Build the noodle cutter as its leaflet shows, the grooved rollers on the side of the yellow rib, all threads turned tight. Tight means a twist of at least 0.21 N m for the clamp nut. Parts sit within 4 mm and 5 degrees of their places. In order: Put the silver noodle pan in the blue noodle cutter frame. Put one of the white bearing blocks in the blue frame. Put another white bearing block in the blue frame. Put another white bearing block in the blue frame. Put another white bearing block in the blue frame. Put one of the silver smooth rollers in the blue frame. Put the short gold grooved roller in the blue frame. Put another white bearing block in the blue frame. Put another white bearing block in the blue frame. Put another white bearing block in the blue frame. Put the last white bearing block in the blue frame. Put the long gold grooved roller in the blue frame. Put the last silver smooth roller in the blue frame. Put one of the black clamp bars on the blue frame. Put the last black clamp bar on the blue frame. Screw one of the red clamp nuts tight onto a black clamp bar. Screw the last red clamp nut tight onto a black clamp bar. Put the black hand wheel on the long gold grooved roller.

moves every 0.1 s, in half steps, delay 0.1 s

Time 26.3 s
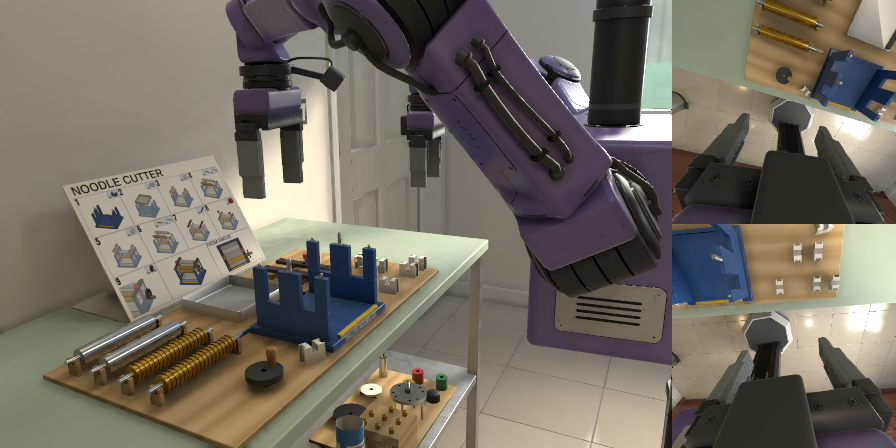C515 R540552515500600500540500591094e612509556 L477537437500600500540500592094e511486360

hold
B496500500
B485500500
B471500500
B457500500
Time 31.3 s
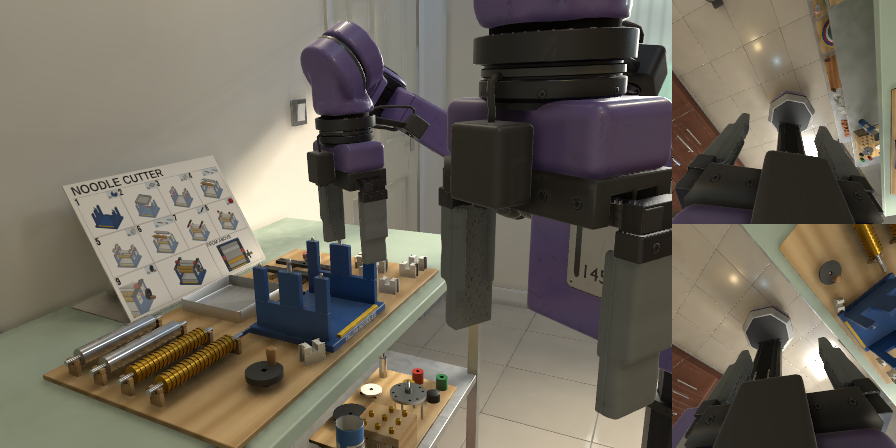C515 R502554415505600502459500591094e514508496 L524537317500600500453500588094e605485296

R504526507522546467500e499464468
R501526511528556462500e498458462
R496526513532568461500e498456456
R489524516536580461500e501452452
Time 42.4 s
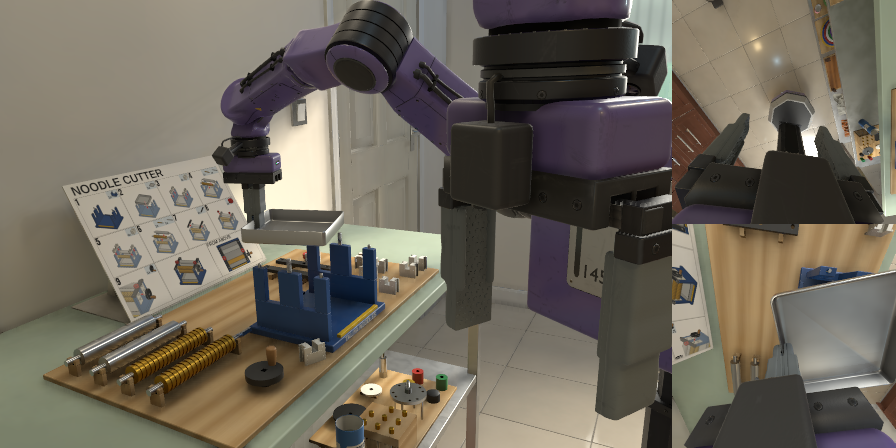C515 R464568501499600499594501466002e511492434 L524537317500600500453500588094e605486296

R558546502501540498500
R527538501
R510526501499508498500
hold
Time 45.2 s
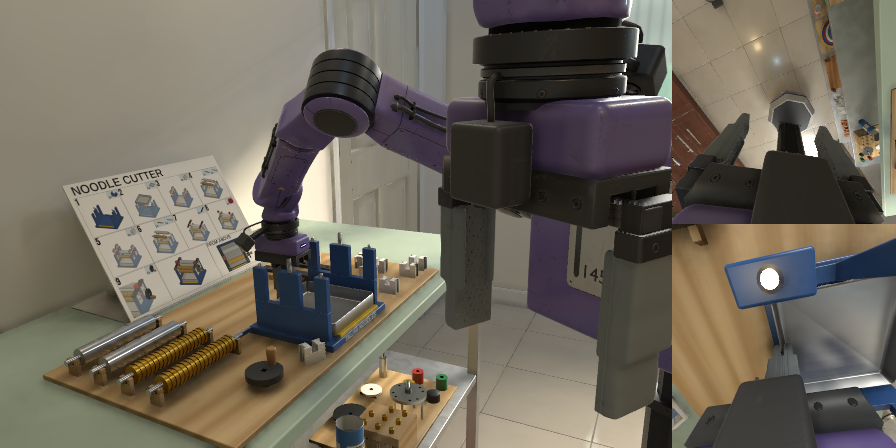C515 R471605500501600500586500450002e501507435 L524537317500600500453500588094e605485296

hold
hold
hold
R502494501
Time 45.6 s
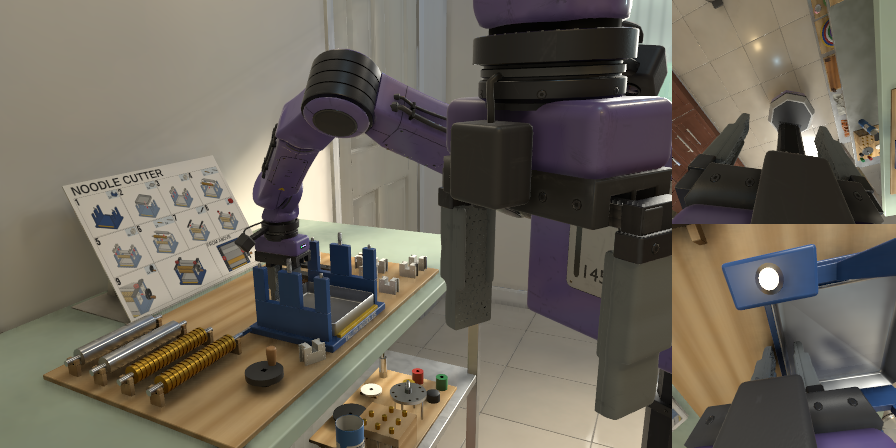C515 R470605500501600500586500450028e501507435 L524537317500600500453500588094e605485296

R504474501501498498500
R507448504501492498500e515478490
R521416514499476498500e523462494
R536392527495460494500e530450504
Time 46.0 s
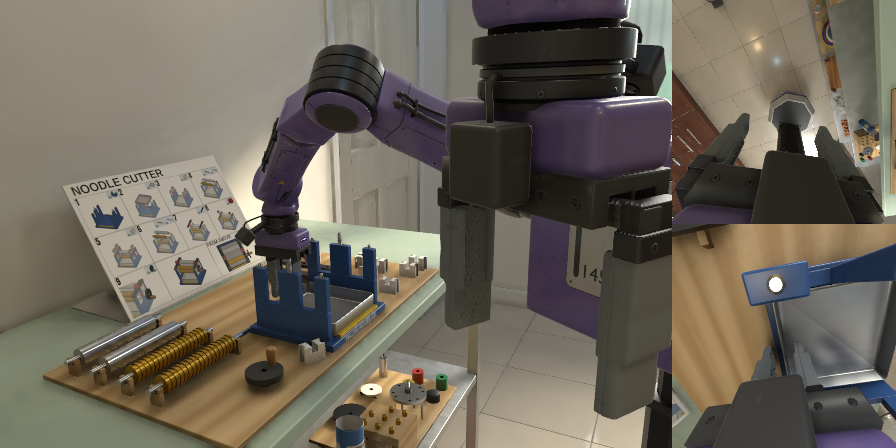C515 R471601501501600501588499452028e501505434 L524537317500600500453500588094e605485296

R550376537493446494500e535440516
R560374546492436491500e538438526
R573384558490428491500e537440538
R588402569488424490500e532448549
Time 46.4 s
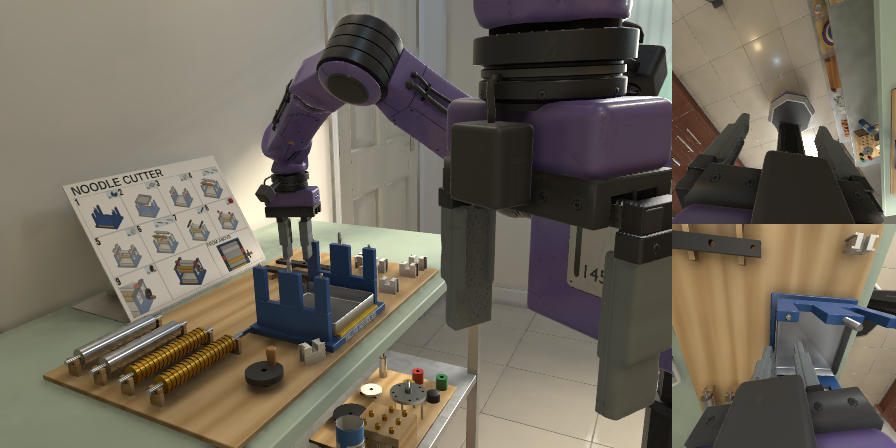C515 R480580508505600498599495484028e508494437 L524537317500600500453500588094e605485296

R603432582488424492500e524458563
R614462589488426492500e516468573
R618492594485428494500e511480586
R618514594485428494500e506490593
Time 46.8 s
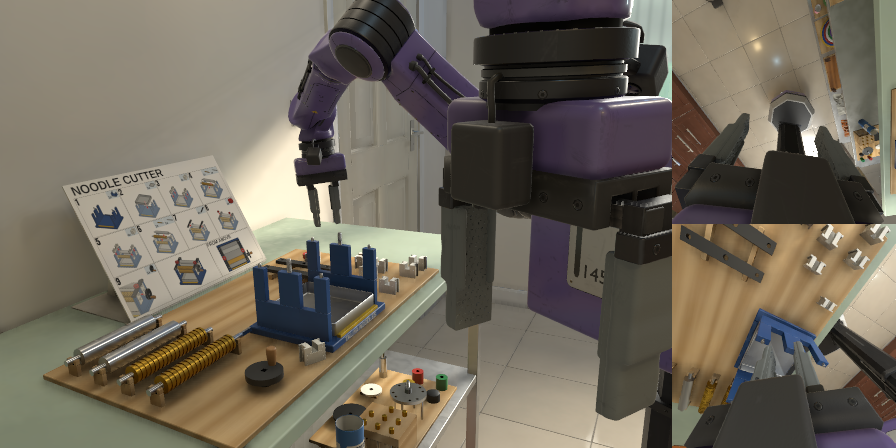C515 R496571521510599494597492524028e512488448 L524537317500600500453500588094e605485296

R617534594485428494500e504500601
R615548591485428494500e503508605
R614562589485430496500e506516610
R611568586484432497500e509524613
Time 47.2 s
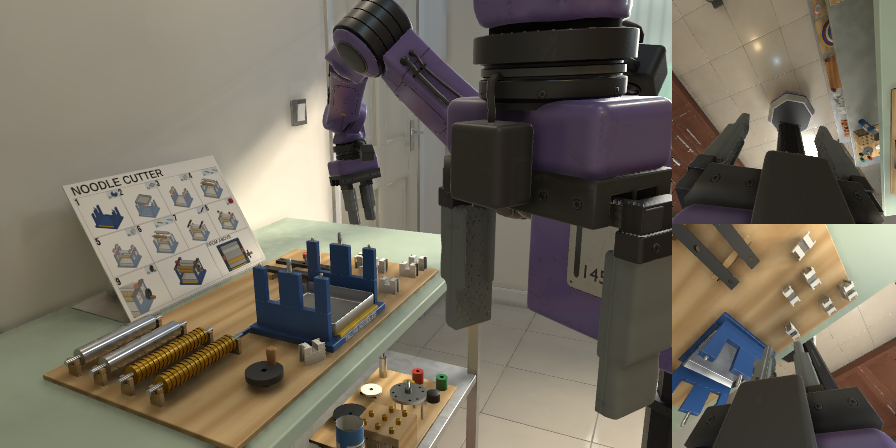C515 R514577535515598490580493559028e513488464 L524537317500600500453500588094e605486296

R605574582484434497500
R597576574486440498500
R576572553490456499500
R552564529494472498500
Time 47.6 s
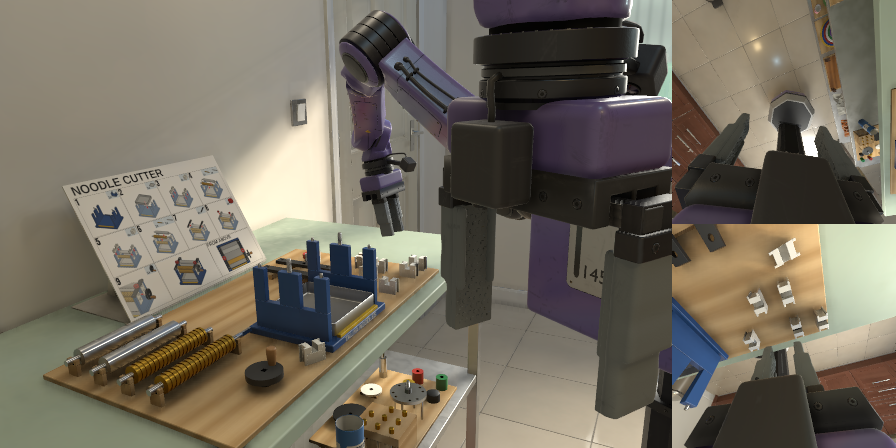C515 R530589546520597487557499582028e515493481 L524537317500600500453500588094e605486296

R528544512
hold
hold
R502504501
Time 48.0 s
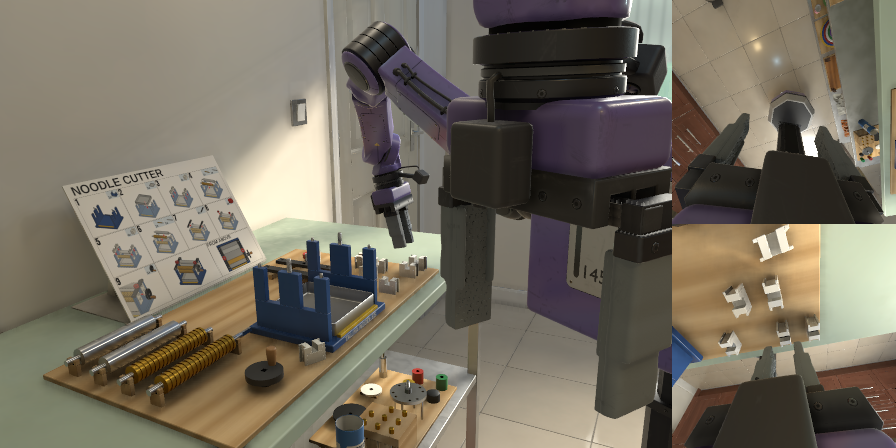C515 R533594548521597487552500585028e515495484 L524537317500600500453500588094e605486296

hold
hold
R504520499499498502504
R509540496
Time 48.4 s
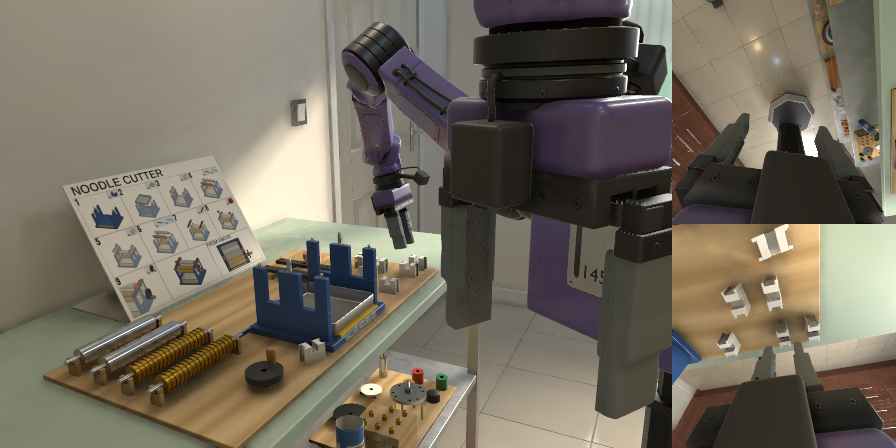C515 R533595548521597488552500585032e515496485 L524537317500600500453500588094e605486296

R512558493
R512562493
R512560493
R510552495
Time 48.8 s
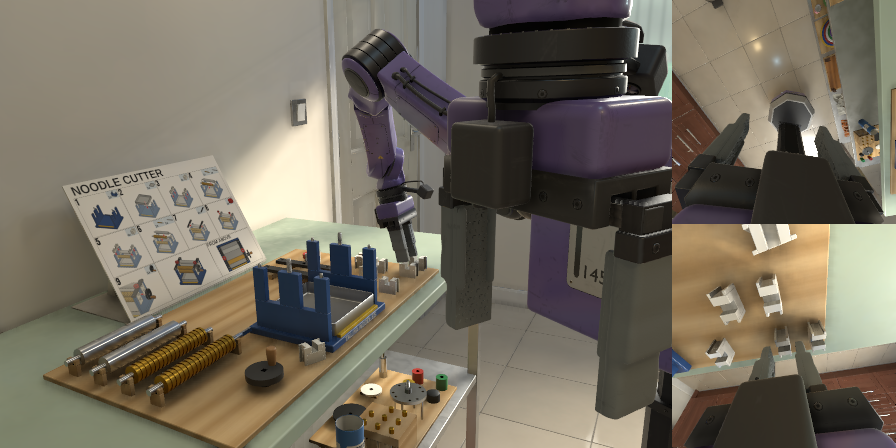C515 R535604547520597487551500586032e515499488 L524537317500600500453500588094e605486296

R507536496
hold
hold
hold
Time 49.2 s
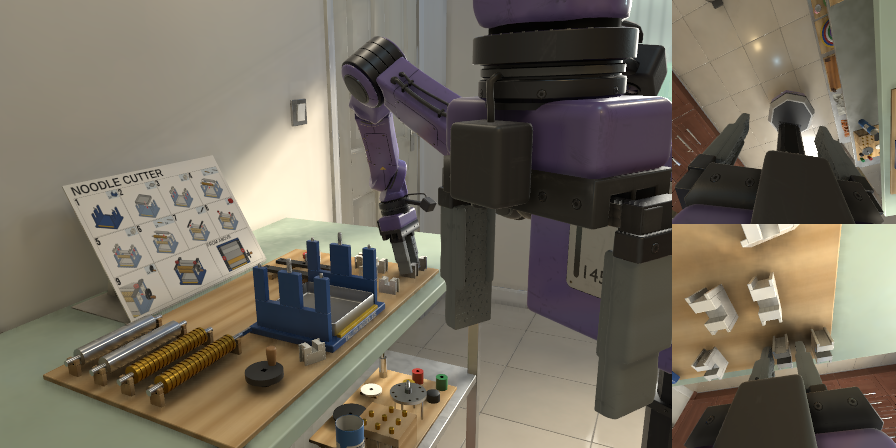C515 R536608547520597487551500586032e515500490 L524537317500600500453500588094e605486296

hold
R500500500500498500468
hold
hold
hold
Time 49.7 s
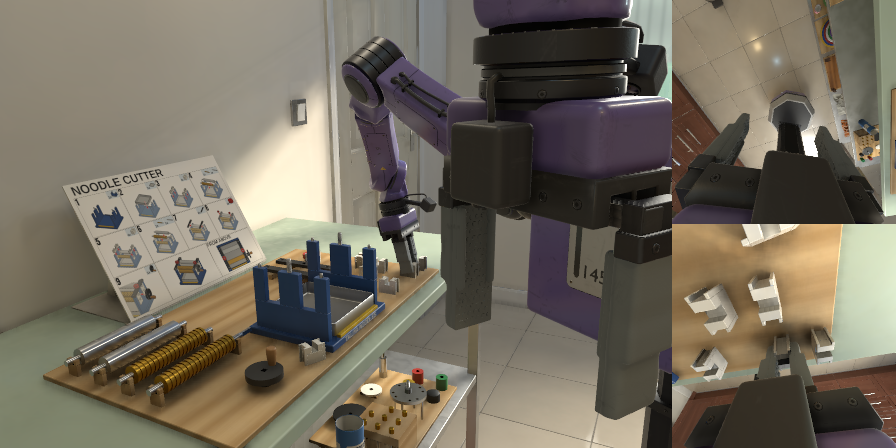C515 R536609547521597488551500586019e515500490 L524537317500600500453500588094e605486296

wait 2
R501496498
R499478496
R495456490e494478471
R480436469e491464445
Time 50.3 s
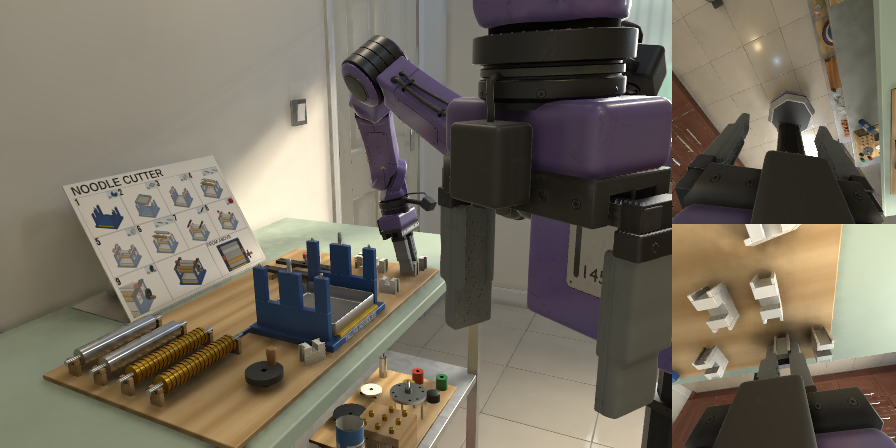C515 R536606546520597488550500586019e515499489 L524537317500600500453500588094e605486296

R463424448
R447422424
R439422409
R435426402
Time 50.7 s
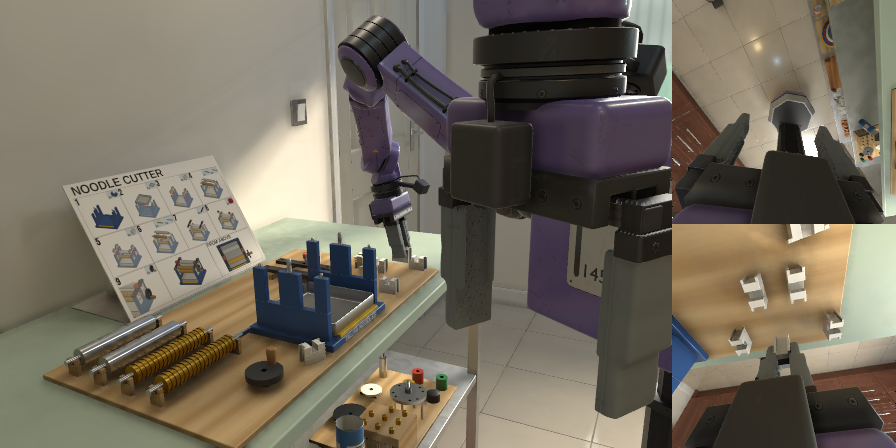C515 R529594537520597488551500586019e514491475 L524537317500600500453500588094e605485296

R433428400
R431428399e513464383
R431428399
R431428399
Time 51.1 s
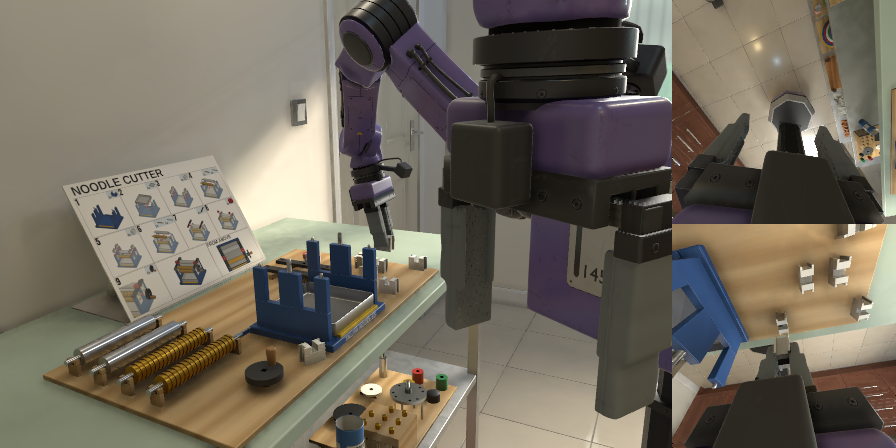C515 R518583521520597489551500586019e515485457 L524537317500600500453500588094e605485296

R433432402
R442446413
R452466430
R468492453498500499500e505502462
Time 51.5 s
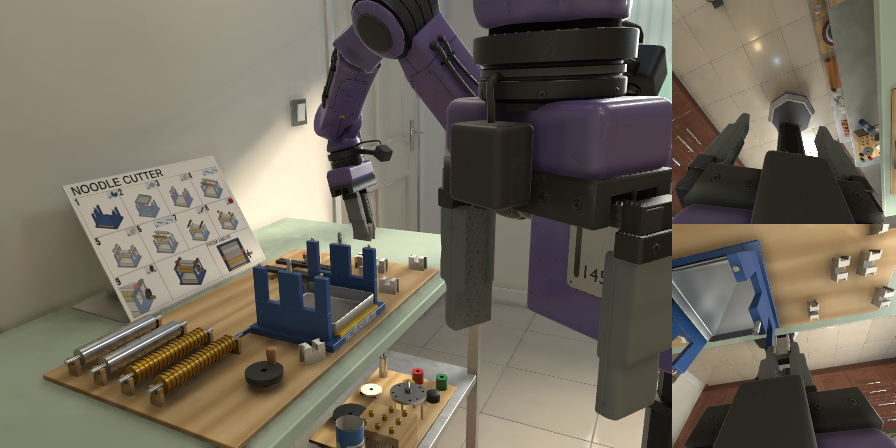C515 R508574507520597488550500586019e520482443 L524537317500600500453500588094e605486296

R482510476e495506482
R493516490
R497512497
hold
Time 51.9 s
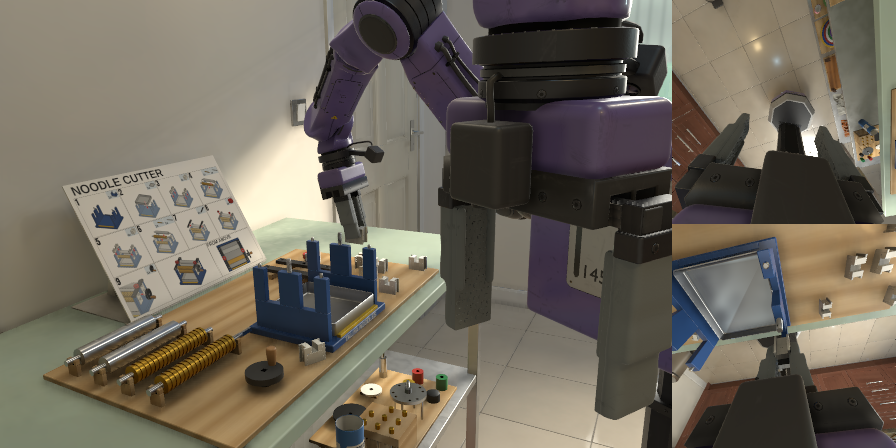C515 R506575504521597488550500586019e519483441 L524537317500600500453500588094e605485296

hold
hold
hold
hold
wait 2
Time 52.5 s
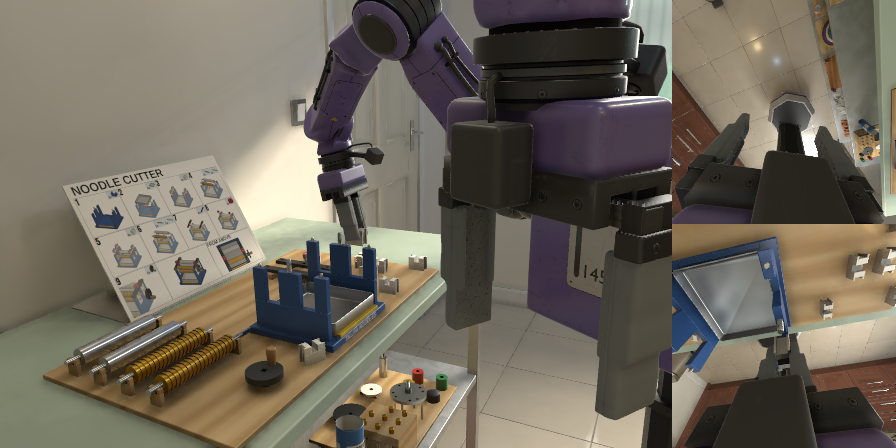C515 R506575504521597488550500586019e519483441 L524537317500600500453500588094e605485296

R502502501
R501502502
R503506505
R501508504
R501510502
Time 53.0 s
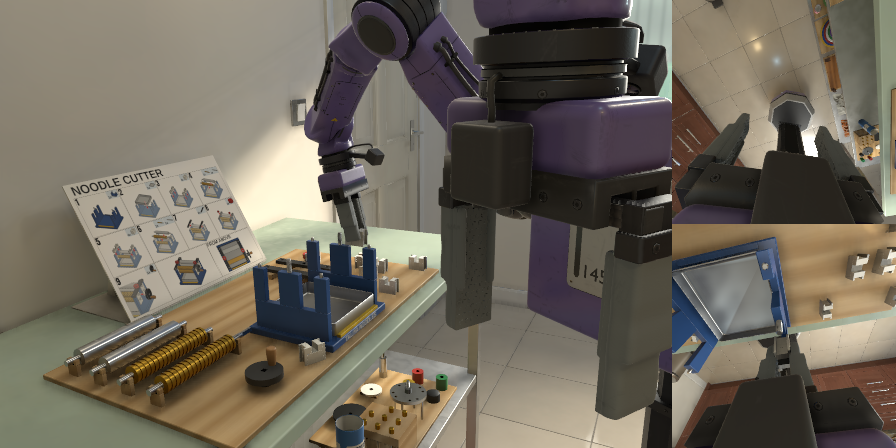C515 R506576505521597488551500586019e519483442 L524537317500600500453500588094e605485296

R500512500
R500512500
R500512500
R500510500
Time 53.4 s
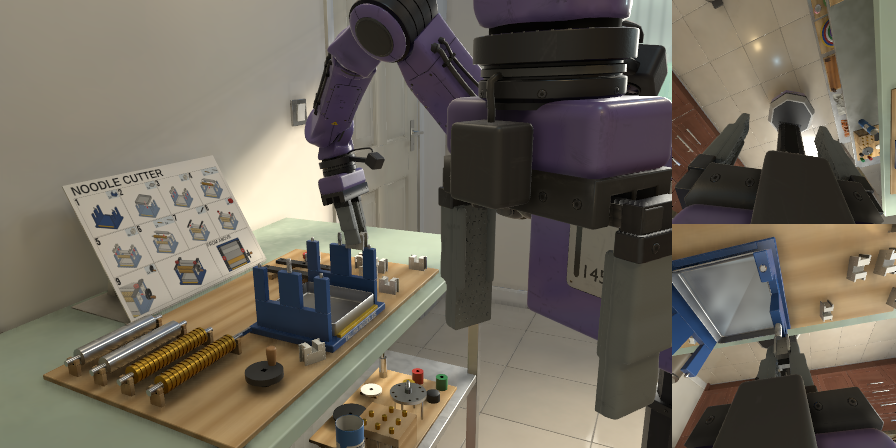C515 R506578505521597488550500586019e518483442 L524537317500600500453500588094e605485296

hold
hold
hold
hold
R502518501
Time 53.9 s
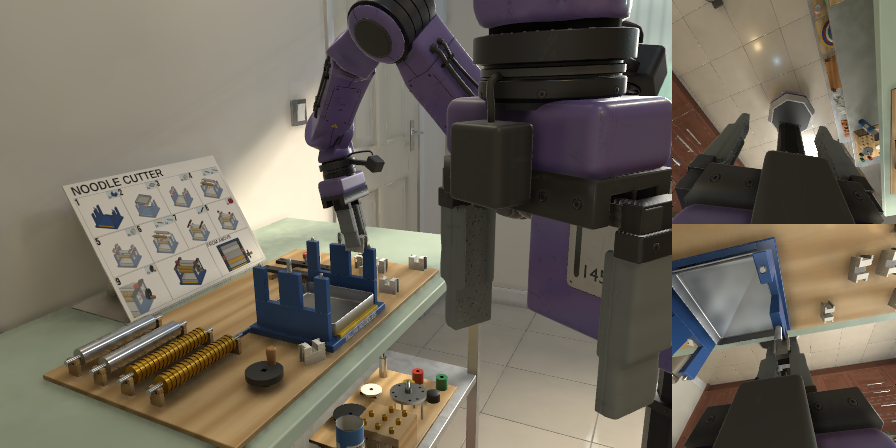C515 R506579505521597488550500586019e518483442 L524537317500600500453500588094e605485296

R502538501
R500556500
R500564500
R500558500
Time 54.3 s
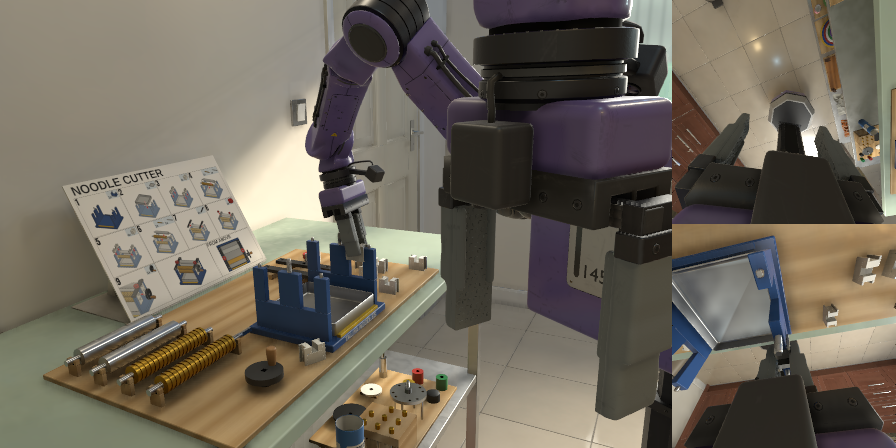C515 R506586505521597487550500586019e515486445 L524537317500600500453500588094e605486296

R502546501e478520510
R502530501e484514504
Re489510501
hold
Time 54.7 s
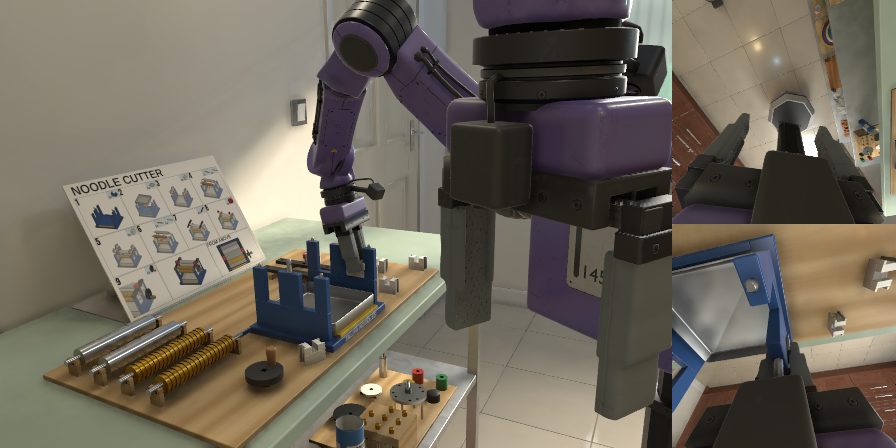C515 R506592505521597488550500586019e512488447 L524537317500600500453500588094e605486296

hold
hold
R500502500501500498513
hold
hold
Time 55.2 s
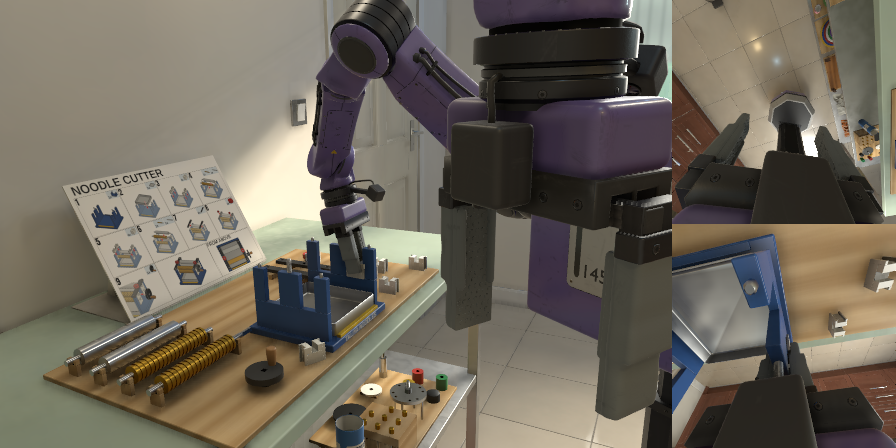C515 R506592505521597488551500586032e511488447 L524537317500600500453500588094e605485296

hold
R500494500
R500478500
R500454500501500502500
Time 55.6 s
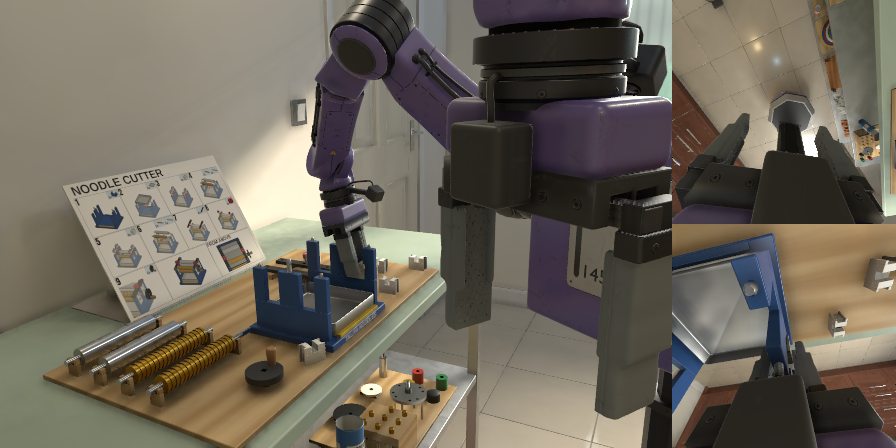C515 R506592505521597488551500586032e511489446 L524537317500600500453500588094e605485296

R500422500503500505500
R499396504504498507500
R504386524505498510500e553462476
R509392548507500512500e543468496
